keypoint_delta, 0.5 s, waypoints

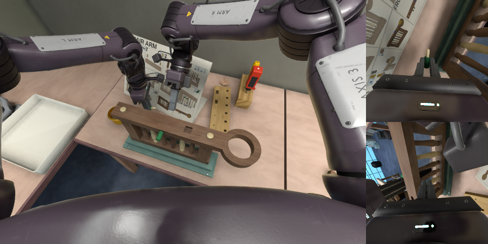R -37 434 323, -21 76 -61, 25 64 72, 2. L -153 545 405, 9 99 -10, -6 -9 -99, 13. Base. Camera 686, 0 86 51, 100 0 0

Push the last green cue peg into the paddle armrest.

R500500500498497497501503504 L503358453541489493520494461 B500500500
